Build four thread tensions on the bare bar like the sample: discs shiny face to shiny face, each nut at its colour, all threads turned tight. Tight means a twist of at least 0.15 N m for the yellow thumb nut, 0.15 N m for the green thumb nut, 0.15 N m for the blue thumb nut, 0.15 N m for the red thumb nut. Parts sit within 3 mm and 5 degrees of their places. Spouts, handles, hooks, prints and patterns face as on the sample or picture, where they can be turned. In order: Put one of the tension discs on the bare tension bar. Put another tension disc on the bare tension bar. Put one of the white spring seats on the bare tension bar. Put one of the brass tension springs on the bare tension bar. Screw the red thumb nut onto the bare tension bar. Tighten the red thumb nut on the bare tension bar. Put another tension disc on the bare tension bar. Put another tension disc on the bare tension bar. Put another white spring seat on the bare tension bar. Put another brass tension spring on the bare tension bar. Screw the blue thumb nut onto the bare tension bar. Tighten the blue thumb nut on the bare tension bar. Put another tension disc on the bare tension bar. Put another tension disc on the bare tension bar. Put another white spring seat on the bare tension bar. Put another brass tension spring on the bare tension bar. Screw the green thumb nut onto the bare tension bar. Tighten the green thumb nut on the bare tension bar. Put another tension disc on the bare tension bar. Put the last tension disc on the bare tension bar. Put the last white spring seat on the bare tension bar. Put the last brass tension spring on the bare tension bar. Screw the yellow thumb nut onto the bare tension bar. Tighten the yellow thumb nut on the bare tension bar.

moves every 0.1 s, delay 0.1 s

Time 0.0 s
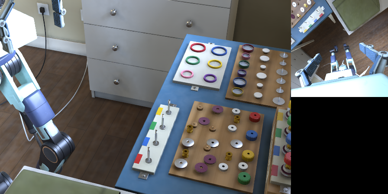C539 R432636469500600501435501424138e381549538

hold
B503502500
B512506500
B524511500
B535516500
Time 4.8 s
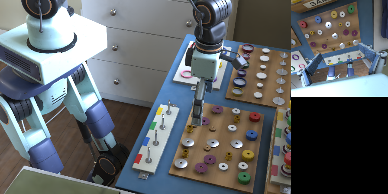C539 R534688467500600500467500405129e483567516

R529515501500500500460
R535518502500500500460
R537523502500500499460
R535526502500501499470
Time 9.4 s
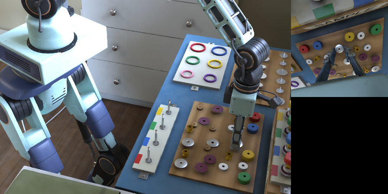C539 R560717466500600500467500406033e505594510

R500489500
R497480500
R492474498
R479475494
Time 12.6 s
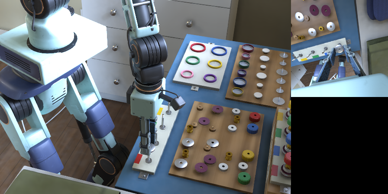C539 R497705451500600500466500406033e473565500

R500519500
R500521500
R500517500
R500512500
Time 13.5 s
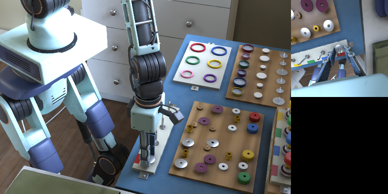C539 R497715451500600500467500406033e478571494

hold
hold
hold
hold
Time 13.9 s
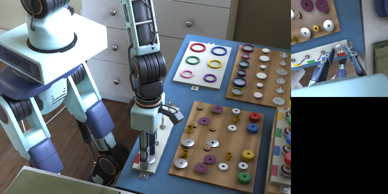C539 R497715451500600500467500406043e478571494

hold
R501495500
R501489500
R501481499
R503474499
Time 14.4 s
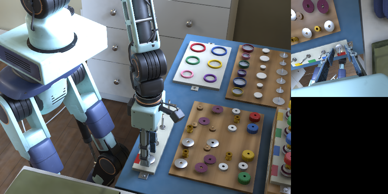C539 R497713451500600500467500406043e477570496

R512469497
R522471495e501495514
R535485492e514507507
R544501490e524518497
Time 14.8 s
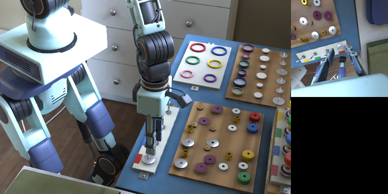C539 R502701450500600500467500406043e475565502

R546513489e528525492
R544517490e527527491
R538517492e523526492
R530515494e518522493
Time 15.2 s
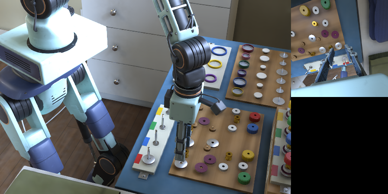C539 R522704445499600500466500406043e486575499

R520511496e512515495
R512507497e507509497
R506504499
hold
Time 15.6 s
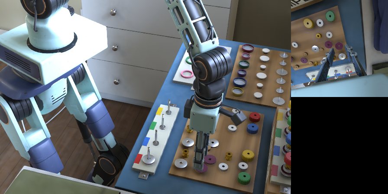C539 R531709442499600500467500406043e492583497

R500500500
hold
hold
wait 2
R501502499
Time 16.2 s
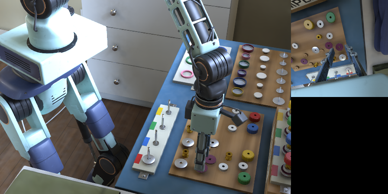C539 R532709442500600500467500406043e492583497

R501506499
R500509500
R500510500
R500509500
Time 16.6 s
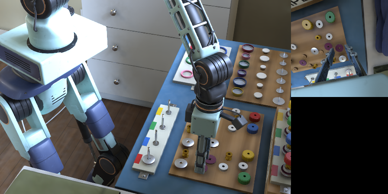C539 R532712442500600500467500406043e493584496

R500508500
R500505500
R500503500
hold
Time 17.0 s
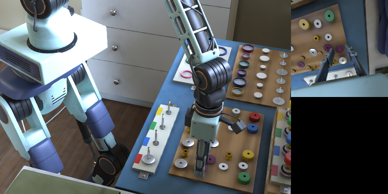C539 R532715442500600500467500406043e494586495

hold
R500500500500500500478
hold
hold
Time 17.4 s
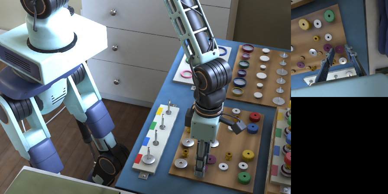C539 R532715442500600500467500406039e494586495

hold
hold
hold
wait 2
R500494500
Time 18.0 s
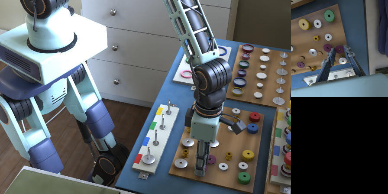C539 R532715442500600500467500406033e494587495

R499487500
R496478501
R490472502
R476472505
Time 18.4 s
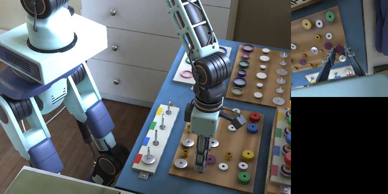C539 R531710442500600500467500406033e492583496

R461478509
R452486511
R450493512
R455499510
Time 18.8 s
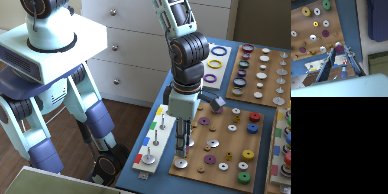C539 R516700446501600499467500406033e481570501

R462503508e486490503
R473505506
R484504504
R493502501
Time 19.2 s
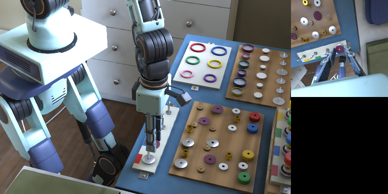C539 R500701451501600500466500406033e473565502

R498501500
hold
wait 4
R500501500
R500503500
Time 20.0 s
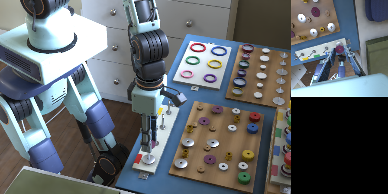C539 R498702451500600500466500406033e473564502

R500504500
R500504500
R500505500
R499506501
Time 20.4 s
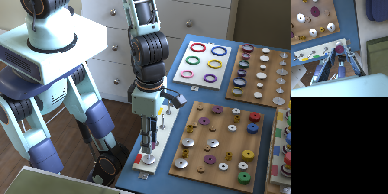C539 R498703451500600500467500406033e474565501

R499509500
R500513500
R501517500
R500518500
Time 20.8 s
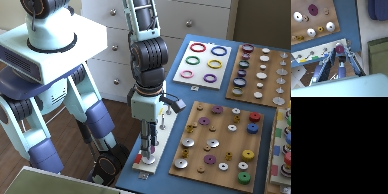C539 R498707451500600500466500406033e475567499

R500515500
R500511500
hold
R500501500
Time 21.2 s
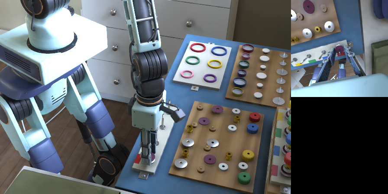C539 R498714451500600500466500406033e478571496

hold
hold
R500500500500500500510
R500500500500500500508
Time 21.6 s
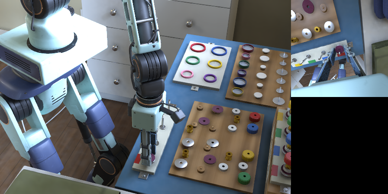C539 R498714451500600500466500406033e478571495

hold
hold
hold
hold
R500495500
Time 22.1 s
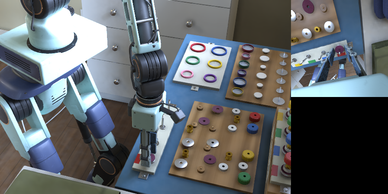C539 R498714451500600500466500406041e478571495

R501489500
R501480500
R504474499500500500493
R515472498500502500500
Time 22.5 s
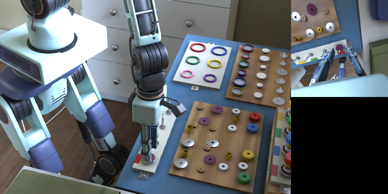C539 R498708451500600500466500406041e476568498

R529476496500506500500
R540488495501513501500
R547500495501519500500
R549507495500523500500e533525506
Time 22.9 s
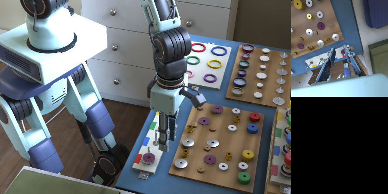C539 R512700449500600501453500412034e478568503

R548509495500526500500
R547513495500528500500
R545516494499529499500
R539515496499528499500
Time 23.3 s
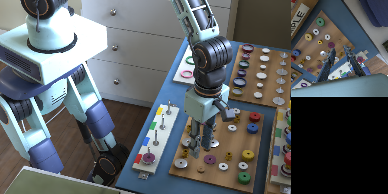C539 R533704446499600501422500437034e493580504

R532512497500526499500
R522509497500522499500
R513506498499517499500
R506502500500510499500
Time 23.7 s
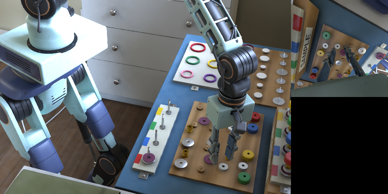C539 R546709444499600501405500469034e502592504

R503501499
hold
hold
hold
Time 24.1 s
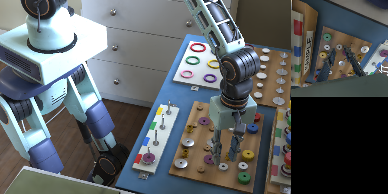C539 R547710444500600501403500475034e503594504

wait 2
R500504500
R501509500
R501513500
R500515501
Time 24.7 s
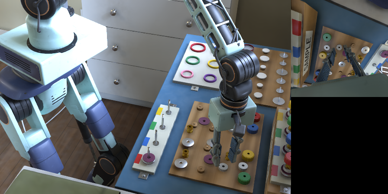C539 R547711443500600501403500475034e503595504

R500512501
R500508500
R500504500
hold
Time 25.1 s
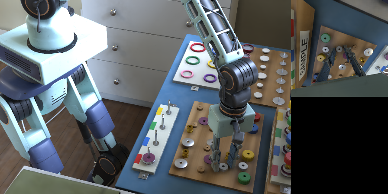C539 R547717444500600501403500475034e504598503

R500500500
R500500500499500500478
hold
hold
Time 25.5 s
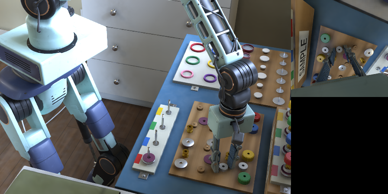C539 R547717444500600500403500474032e505598503

R500500499
hold
hold
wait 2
R500495500
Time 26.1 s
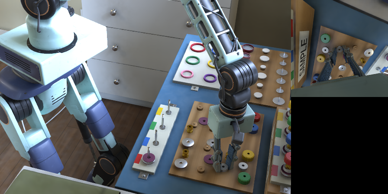C539 R547717444500600500403500475024e505598503

R500489500
R498482501500499500500
R494476501500496500500e494485506
R481475502501491500500
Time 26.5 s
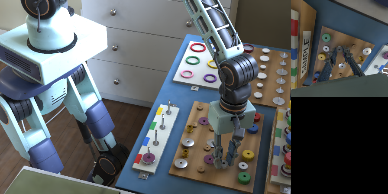C539 R547713444500600500403500474024e503595504

R468477504501485501500
R458483504500481501500
R455488505500479500500
R453490506500477500500
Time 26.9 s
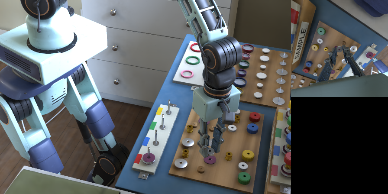C539 R534703445500600500411500455024e495582506

R452491506500476501500
R453495506500475501500
R455499505500476501500
R461502504500477501500
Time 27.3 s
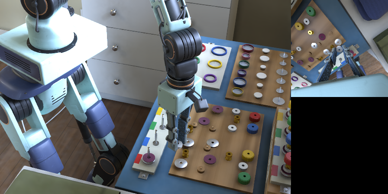C539 R513700449501600500433500426024e482569505

R468504503500479501500
R478504502500482501500
R487503502501486501500
R494502501501492501500
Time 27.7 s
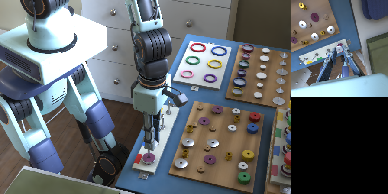C539 R499701451501600500460500408024e473564503

R498501500
hold
hold
hold
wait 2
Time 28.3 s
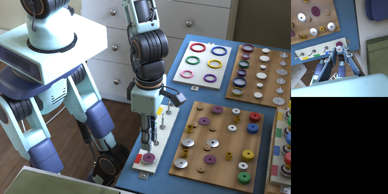C539 R497701451500600501467500406024e472564502

R500502500
R500503500
R500503500
R500503500e504502501
R500505500
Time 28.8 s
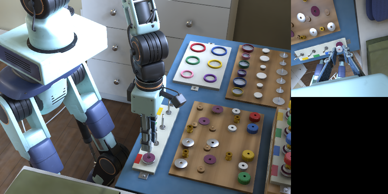C539 R497702451500600501467500406024e473565501

R500506500
R500509500
R500512500
R500515500
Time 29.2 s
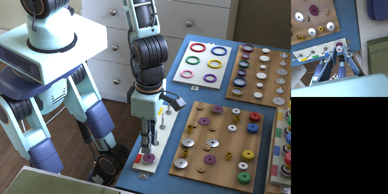C539 R497705451500600501466500406024e475566500

R500516500
R500513500
R500509500
R500505500
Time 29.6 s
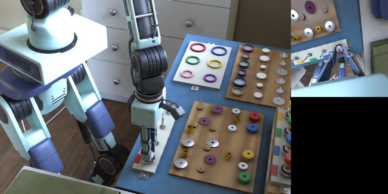C539 R497712451500600501466500406024e477570497

hold
hold
R500501500500500500510
R500501500500500500508
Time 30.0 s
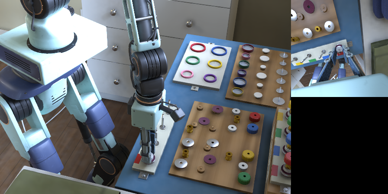C539 R497713451500600500466500406024e478570496

hold
hold
R500499500
hold
hold
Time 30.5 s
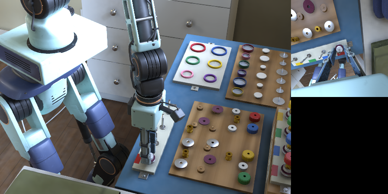C539 R497713451500600500466500406032e478570496

hold
R500495500
R501488500
R503479500
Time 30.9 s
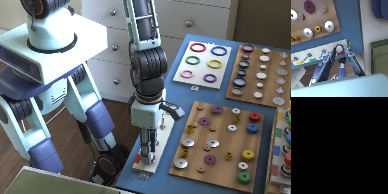C539 R497711451500600500466500406032e477570497

R507473499500500500495
R522476501
R538485502
R548495503
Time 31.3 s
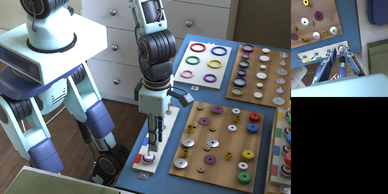C539 R504701451500600500466500406027e475566502

R551502504
R551506504e527520504
R551509503e528523504
R550513503
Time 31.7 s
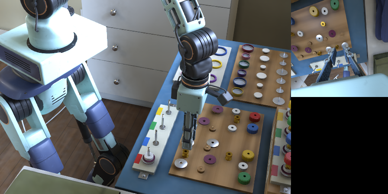C539 R527702452499600501466500406027e485573504

R547515503
R542515503
R534512502
R524508501
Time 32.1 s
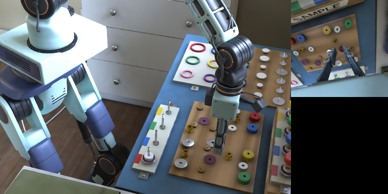C539 R546708452499600501467500406027e497585504

R514505501
R507502501
R503501500
hold
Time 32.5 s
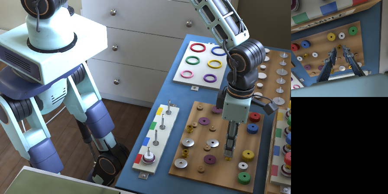C539 R552710453499600500467500406027e501591503

hold
hold
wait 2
R500504500
R500508500
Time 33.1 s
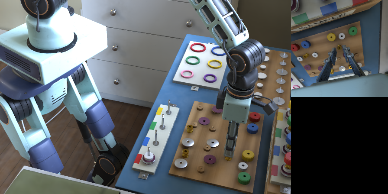C539 R552710452500600500467500406027e500591503

R500511500
R500512500
R500511500
R500508500
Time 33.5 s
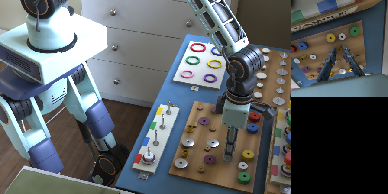C539 R552715453500600500467500406027e502593502

R500504500
hold
hold
R500500500500500500480
hold
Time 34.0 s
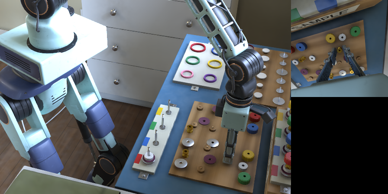C539 R552717452500600500467500406027e502594502

hold
hold
hold
hold
